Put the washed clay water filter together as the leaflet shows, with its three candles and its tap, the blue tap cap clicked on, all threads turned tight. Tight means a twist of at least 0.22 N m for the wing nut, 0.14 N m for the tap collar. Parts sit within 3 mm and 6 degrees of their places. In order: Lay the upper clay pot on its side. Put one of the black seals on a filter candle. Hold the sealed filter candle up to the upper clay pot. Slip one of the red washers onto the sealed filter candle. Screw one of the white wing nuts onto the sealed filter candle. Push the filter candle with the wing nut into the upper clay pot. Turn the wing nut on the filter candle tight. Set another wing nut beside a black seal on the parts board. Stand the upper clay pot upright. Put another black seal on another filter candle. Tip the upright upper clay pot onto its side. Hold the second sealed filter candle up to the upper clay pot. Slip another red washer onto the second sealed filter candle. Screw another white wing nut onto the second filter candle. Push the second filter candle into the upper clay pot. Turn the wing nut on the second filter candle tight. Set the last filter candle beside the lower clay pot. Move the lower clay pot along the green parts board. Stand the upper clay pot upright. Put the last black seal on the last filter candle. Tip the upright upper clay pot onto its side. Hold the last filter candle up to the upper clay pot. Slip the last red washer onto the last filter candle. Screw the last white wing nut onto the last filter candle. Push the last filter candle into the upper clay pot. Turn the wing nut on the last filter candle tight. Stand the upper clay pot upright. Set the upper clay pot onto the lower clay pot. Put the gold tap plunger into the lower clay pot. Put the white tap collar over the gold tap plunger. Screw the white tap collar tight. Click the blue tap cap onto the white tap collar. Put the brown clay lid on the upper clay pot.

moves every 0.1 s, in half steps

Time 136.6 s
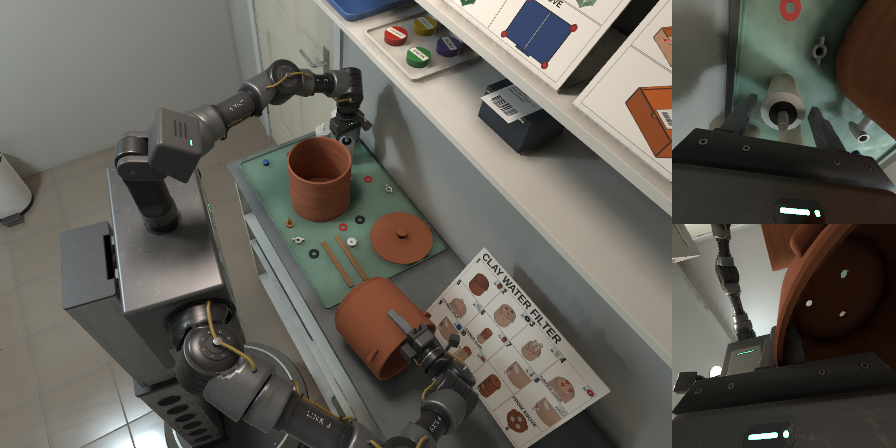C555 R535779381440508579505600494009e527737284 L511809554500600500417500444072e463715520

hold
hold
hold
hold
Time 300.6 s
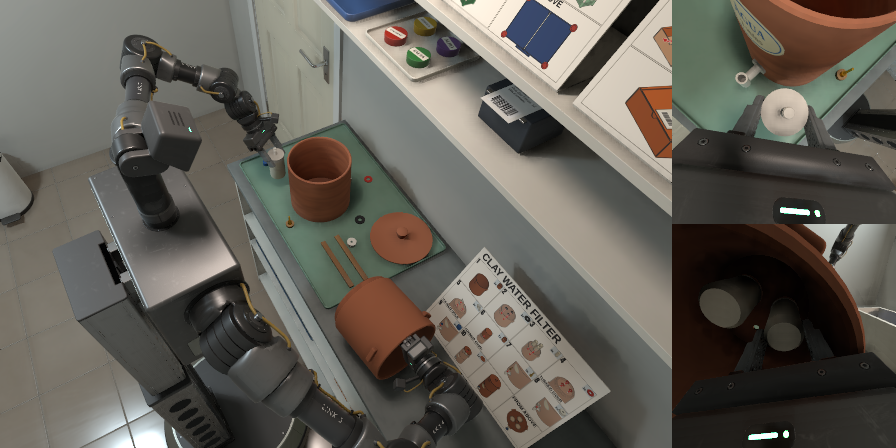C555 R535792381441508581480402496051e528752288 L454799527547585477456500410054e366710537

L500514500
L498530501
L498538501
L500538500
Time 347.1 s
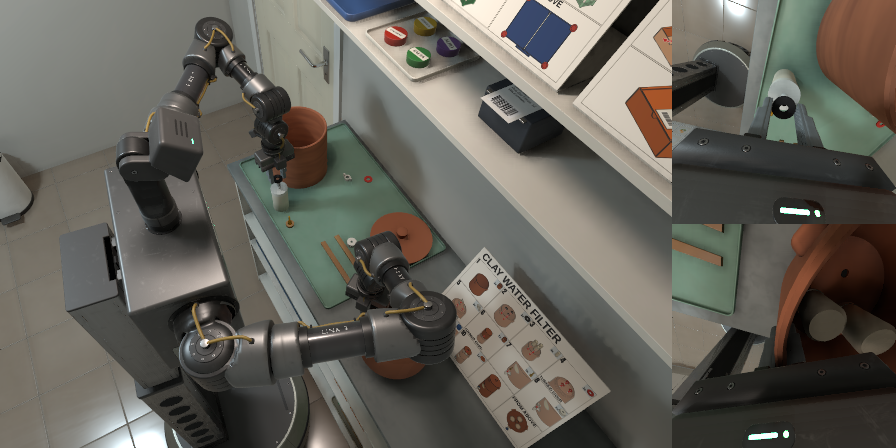C555 R522799391498600500588502452008e542705339 L456794502499600500583501556032e418699540

L496512498
L497504500
L497502500
hold
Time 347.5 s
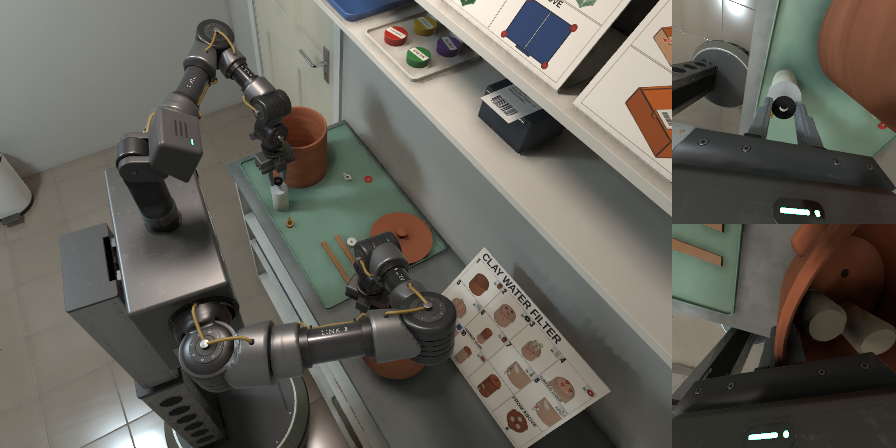C555 R522799391498600501588502452008e542705339 L456796501499600500583500556032e418700540

hold
L497498500
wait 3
L497500500
L498502501
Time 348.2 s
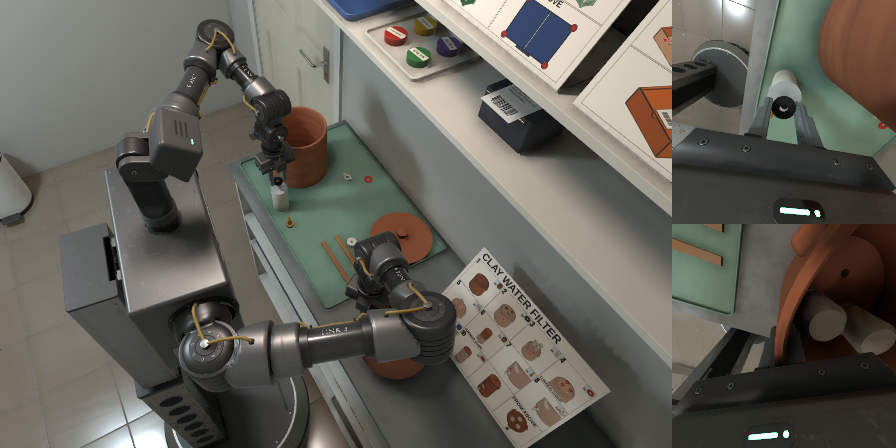C555 R522799391498600500588502452008e542705339 L456796501499600500583500556032e418700540

L498504501
L497506500
L499504498
L499502498
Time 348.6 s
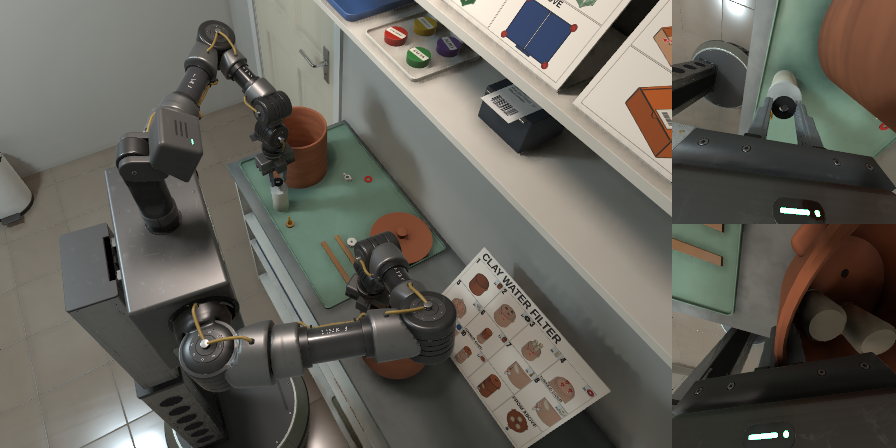C555 R522799391498600500588502452008e542705339 L456797501499600500583500555032e418701540

L497504500
L497508500
L496510501
L497510500
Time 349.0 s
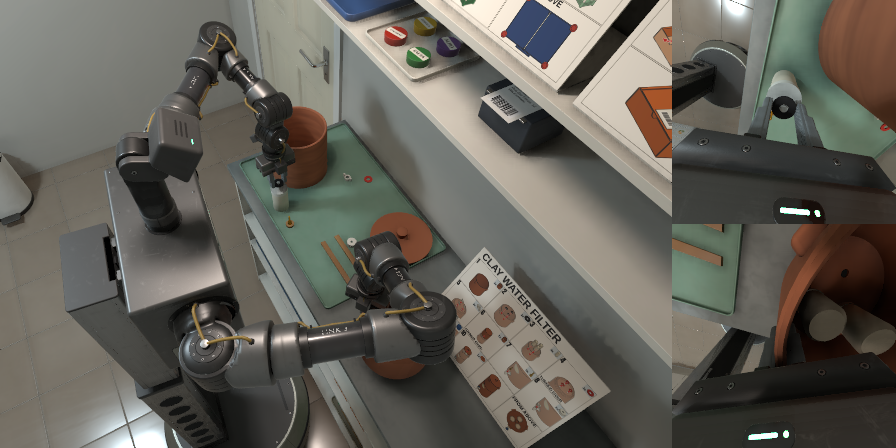C555 R522799391498600500588502452008e542705339 L456799501499600500583500555032e419701540

L497510500499500498497
L497510500
L496510501
L497510500
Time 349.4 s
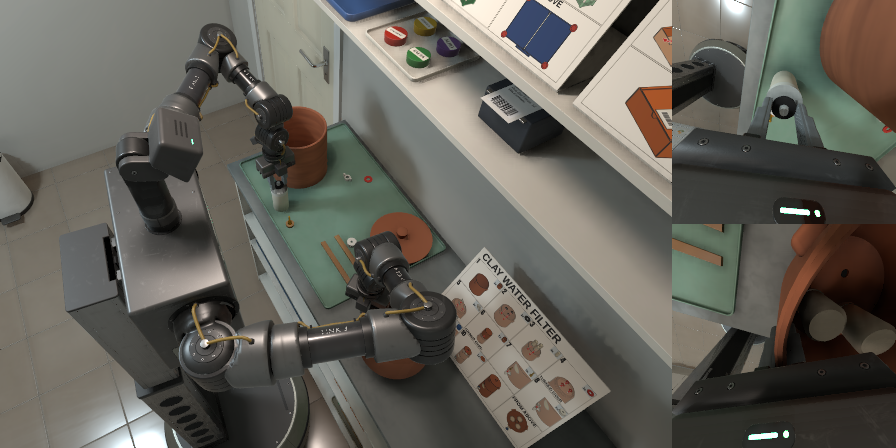C555 R522799391498600500588502452008e542705339 L456801501500600500583500555032e419703540

L497510500
L497510500e500518500
L497510500502500499500
L497510500
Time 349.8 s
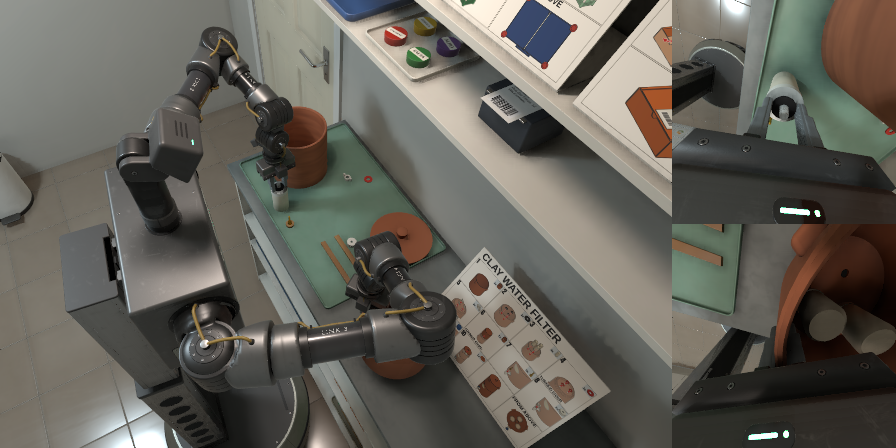C555 R522799391498600500588502452008e542705339 L456803501500600500583500555033e419706540

L497508500
hold
R497482500500500500500 L497498500
hold
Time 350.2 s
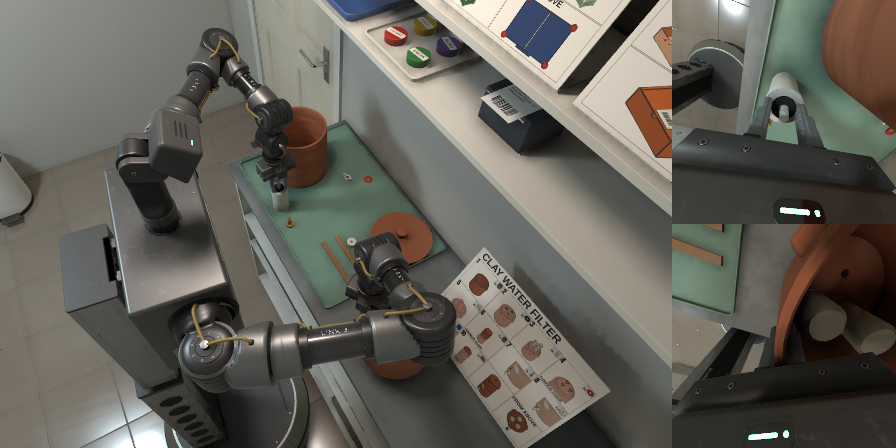C555 R522799390498600501588502452008e542705338 L456804501500600500583499555033e419706540

hold
hold
hold
hold
R497482500500500500500
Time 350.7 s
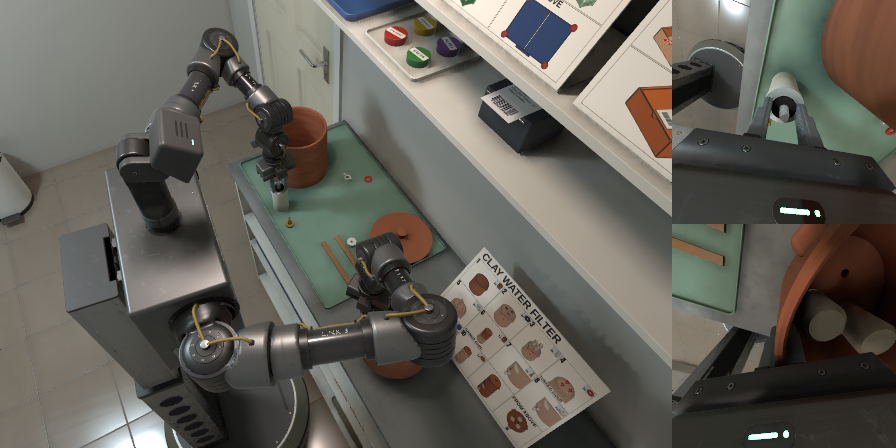C555 R522799391497600501588503452008e542705337 L456804501500600500583500555033e419706540

hold
hold
hold
R496488501498500497517 L496500501500500500539
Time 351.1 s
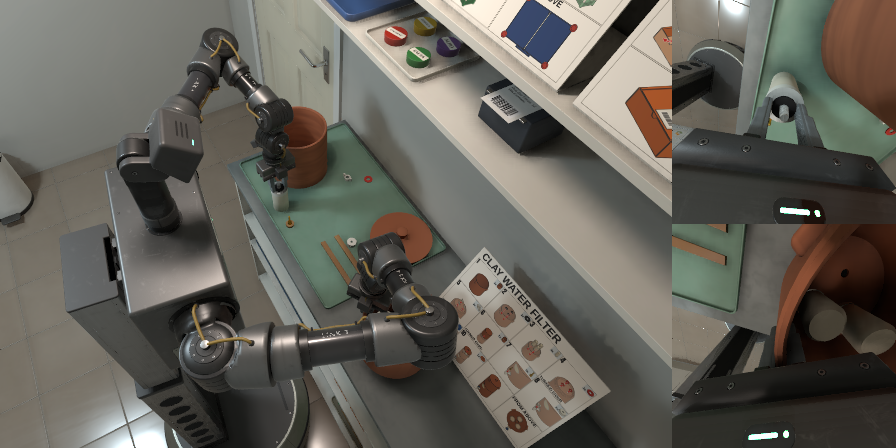C555 R522798391495600502588505452009e542705336 L456804501500600500583500555033e419706540

R496504501
hold
hold
hold
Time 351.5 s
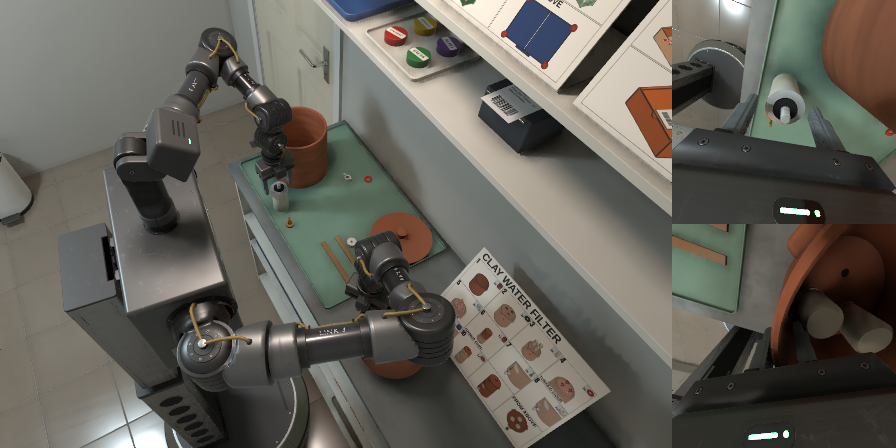C555 R522798391497600501588503452026e542705337 L456804501500600500583500555072e419706540

hold
hold
R502484499499500496500 L500504500
R500458500e495448504 L499514498
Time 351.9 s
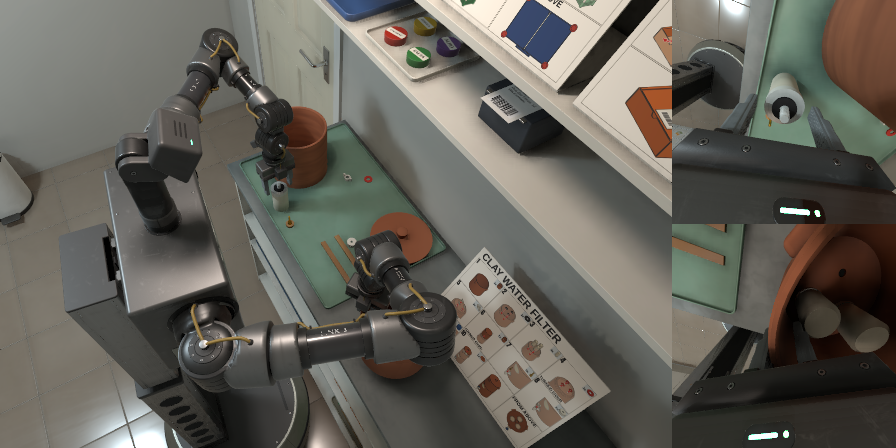C555 R522797391498600501588502452026e542704338 L456804501500600500583500555072e419706540

R503424500e488416501 L499526498
R503396500e484402489 L499536498
R512396499498520501500 L500530500
R526418498498550501500e484432479
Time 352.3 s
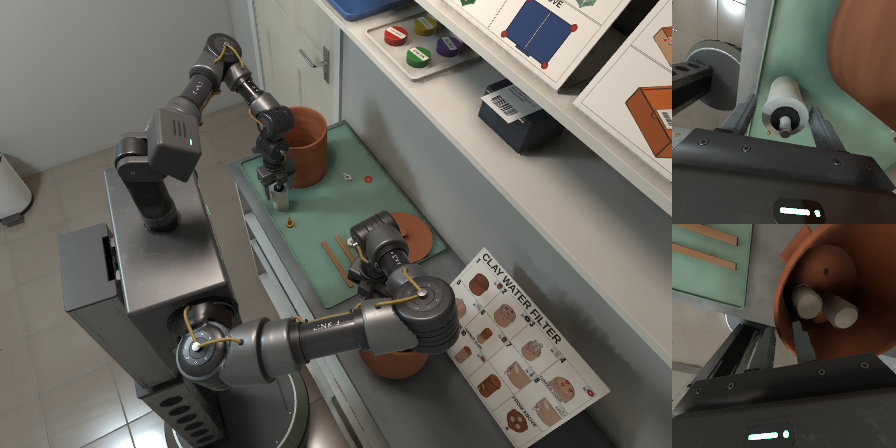C555 R524778391499600500583501444026e539687336 L456811501500600500583500555072e421710540

R543448497498574501500e486450485
R557472499498584501500e493474488
R564484498498588501500e500498487
R567488499498588501500e501504492 L500500500
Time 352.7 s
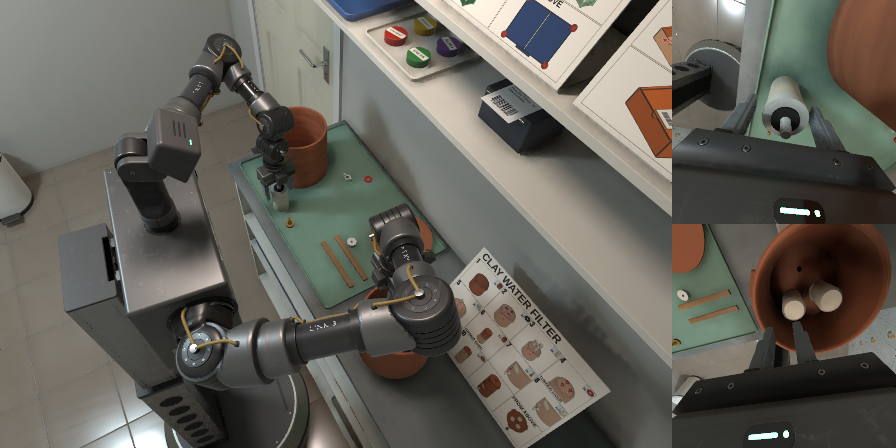C555 R535772391498600500538501408026e538681333 L456810501500600500583500555072e421710540

R566486500498588501500e496488501
R568484500499588498500e494482505
R567480502499588498500e498492507
R566480500497588500500e499498508
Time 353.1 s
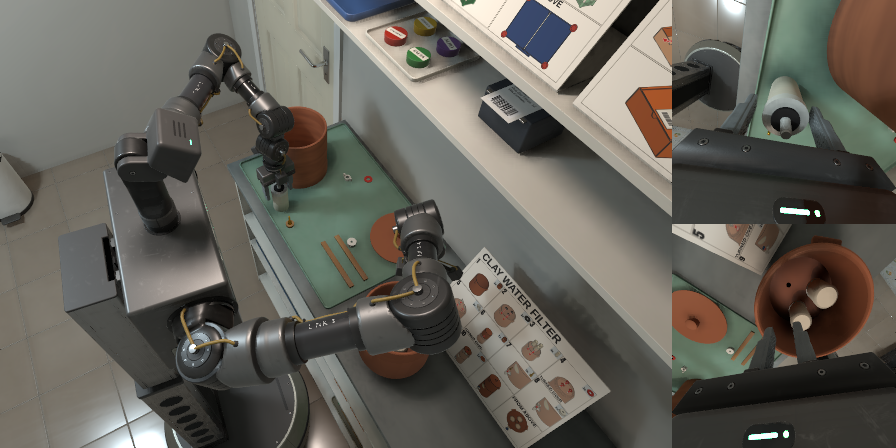C555 R549768391498600500477500403026e537680333 L456810501500600500583500555072e421710540

R566480500497588500500e495490514
R567480499499588498500e495490516
R557490499499586498500e501506514
R547510499500582500500e505518516
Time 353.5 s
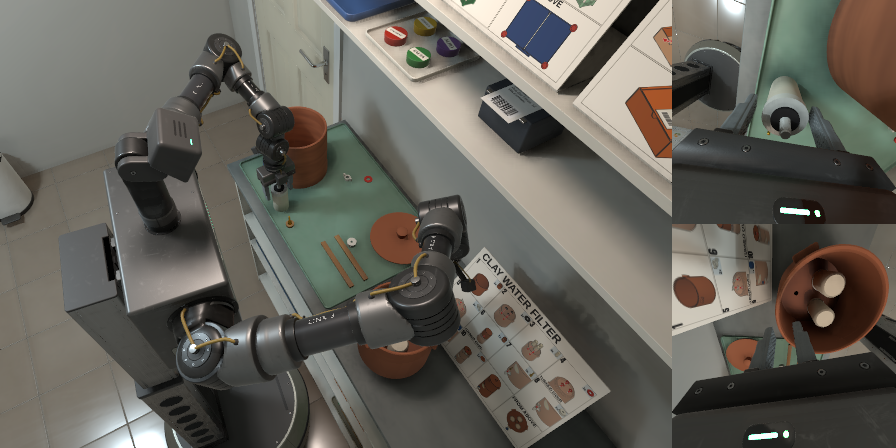C555 R561766391498600500425499433026e537679336 L456810501500600500583500555072e421710540

R532528498500562500500e505518516
R516536498500530500500e505516509
R503534500e504514505
R498524501e504512502
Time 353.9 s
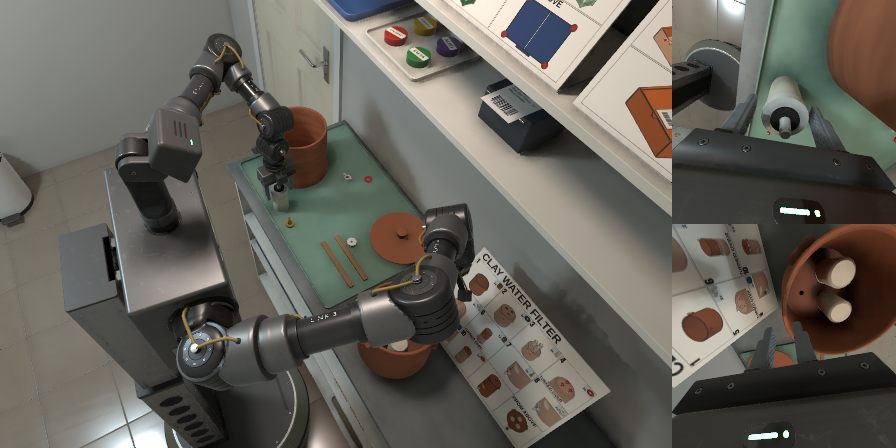C555 R564773391498600501413498450026e538683339 L456811501500600500583500555072e421710540

R498512501
hold
R499502498
hold
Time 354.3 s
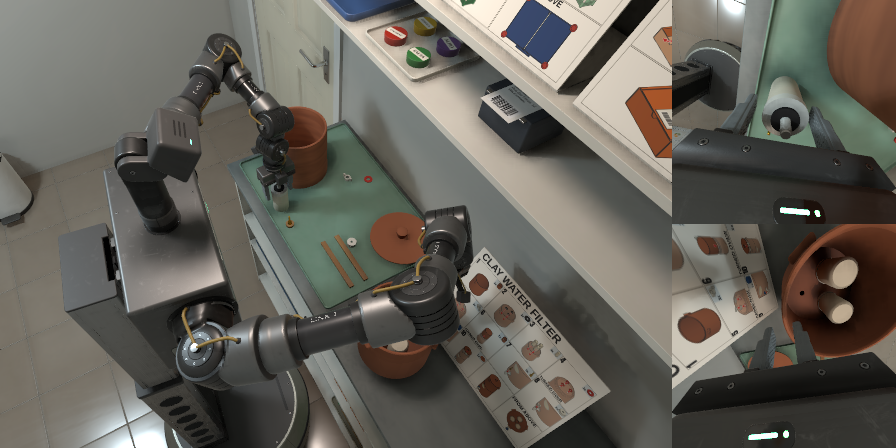C555 R564774391498600501414499450026e538683339 L456810501500600500583500555072e421710540

hold
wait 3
L502500499
hold
L502500499
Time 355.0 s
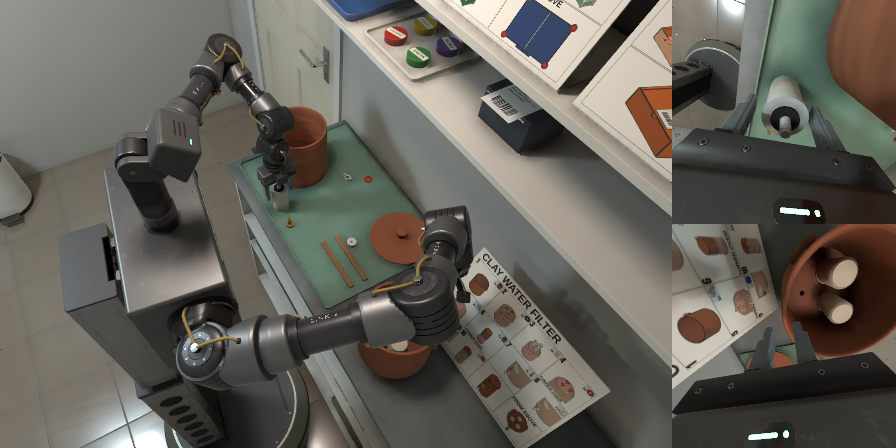C555 R564774391498600501414499450026e538684339 L456811501500600500583500555072e421710540

hold
hold
R498512501499500498503
R498526504
R498546504
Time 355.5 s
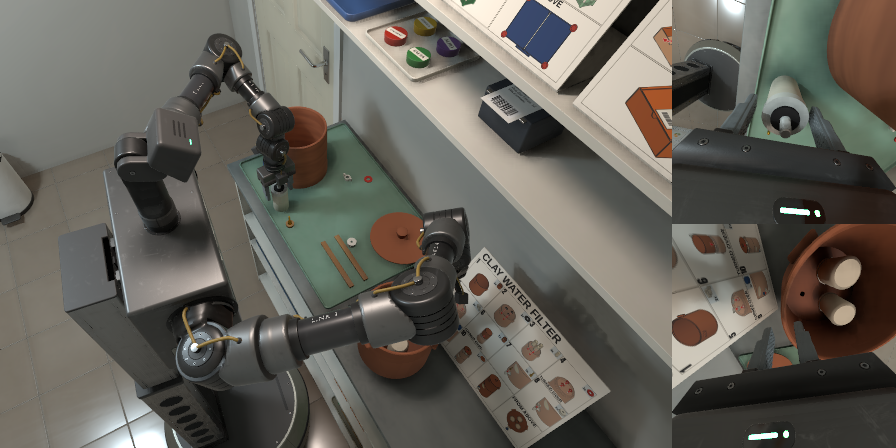C555 R564777392499600500414499450029e538685339 L456811501500600500583500555072e421710540

R500560503
R498574501
R500576500
R499570498
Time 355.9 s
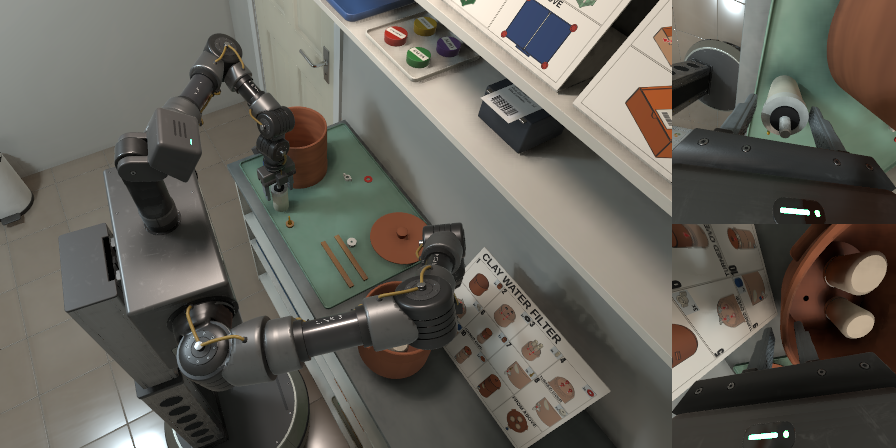C555 R564790392499600500414499450029e540694341 L456811501500600500583500555072e421710540

R497560500
R497542500
R497528500
R499514498
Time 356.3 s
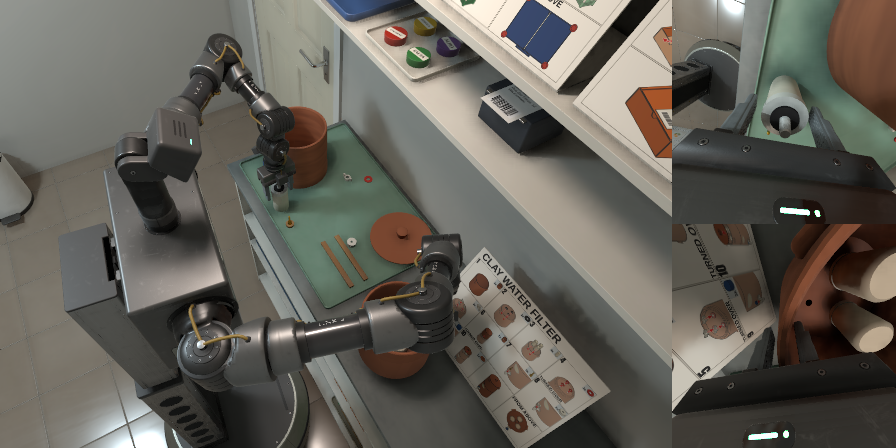C555 R563800392499600500414499450029e541701342 L456811501500600500583500555072e421710540

hold
hold
hold
R500498500500500500472
hold
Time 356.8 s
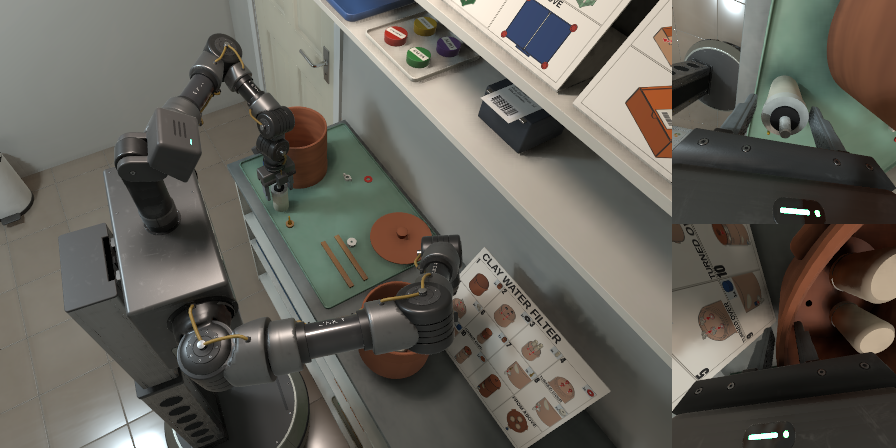C555 R563800392499600500414499450024e541701342 L456811501500600500583500555072e421710540

hold
R500500500
hold
hold
hold
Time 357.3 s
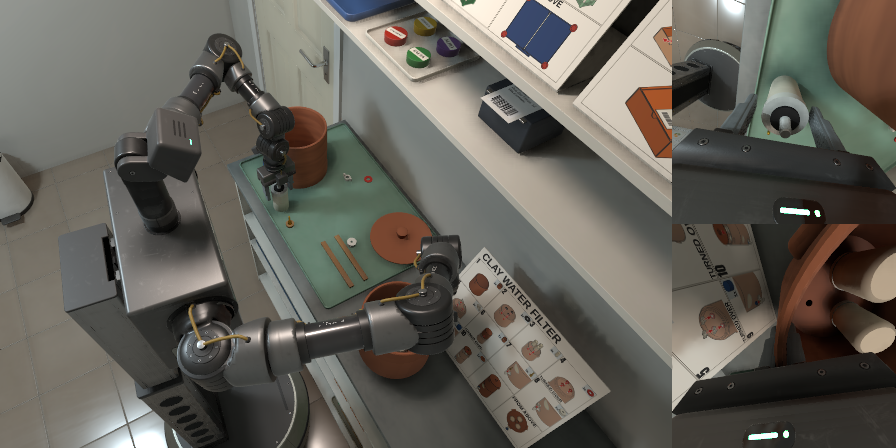C555 R563800392500600501414500450009e541701341 L456811501500600500583500555072e421710540

hold
R492488499504496495500
R479476499509492488500
R463466508511484481500e500464457
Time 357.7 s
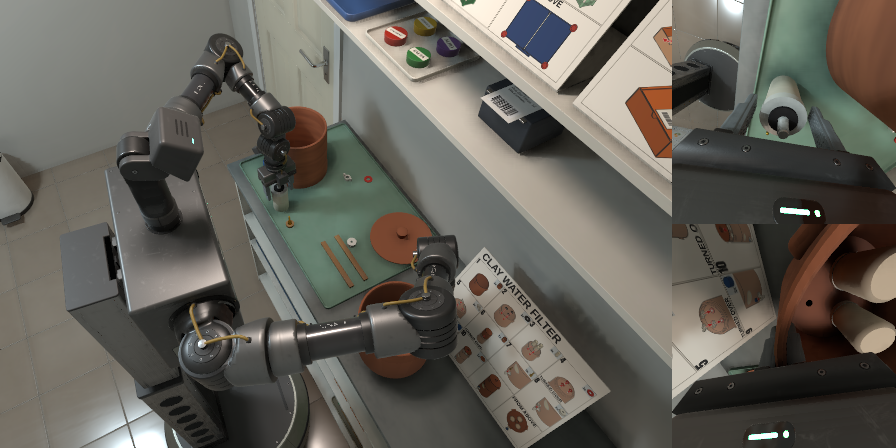C555 R561798392504600503415505447009e542700338 L457811501500600500583500555072e421710540

R452462517514472479500e498462464
R447464520514466482500
R449468519513464485500
R451472518514464489500
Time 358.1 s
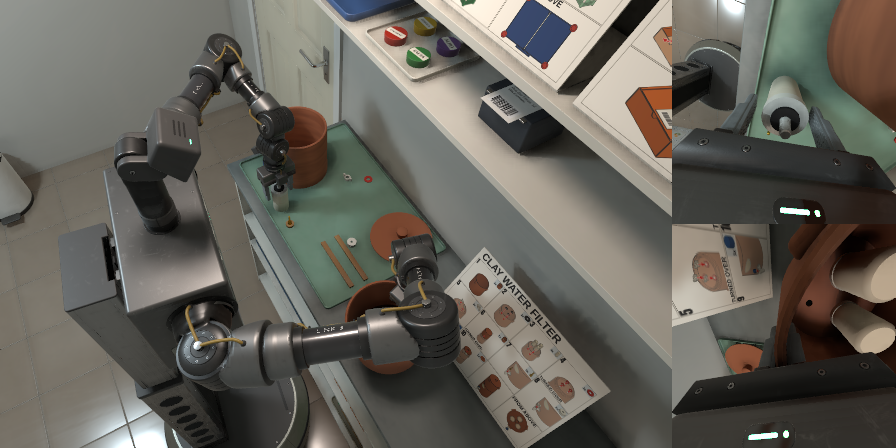C555 R551791396514598514431520431009e541694333 L456811501500600500583500555072e421710540

R451476515514464489500
R451476512515464491500
R450472508515462491500 L499498498
R451472505517462492500
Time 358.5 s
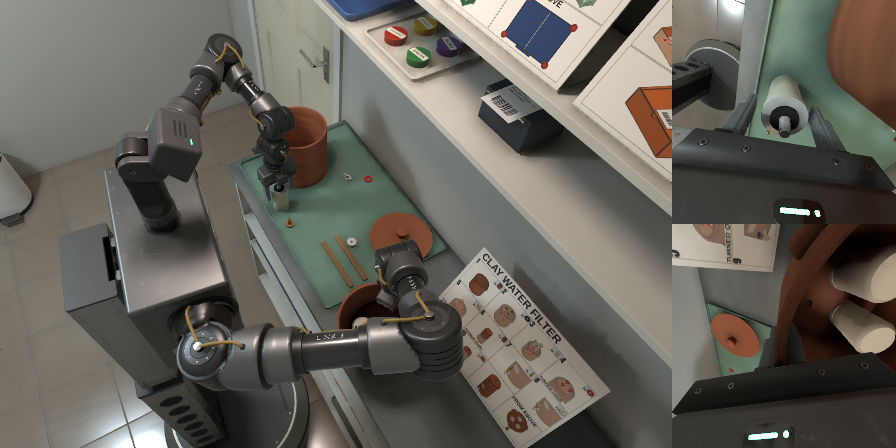C555 R541788397515595527452530418009e541692327 L456810501500600500583500555072e421710540

R454474503517464492500e495492458
R456476501515464493500
R458478497515464493500
R460478493516464495500
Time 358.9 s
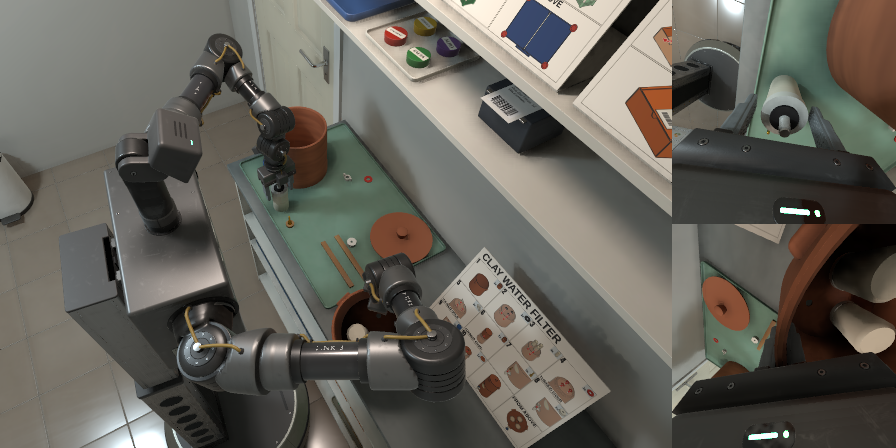C555 R532784397510592538475539411009e541692319 L456810501500600500583500555072e421710540

R461478489518462497500
R462478486518462497500
R464478482519464498500
R469478479519466498500
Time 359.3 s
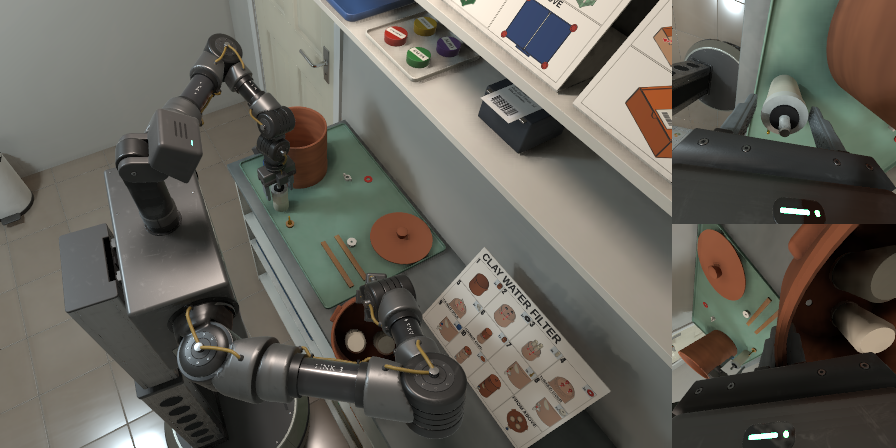C555 R524782393499588548499548412009e539695306 L457810501500600500583500555072e421710540

R470480478518464501500
R475478477518464501500e478516429
R478472471520466503500e472512428
R484462469521466504500e468506426
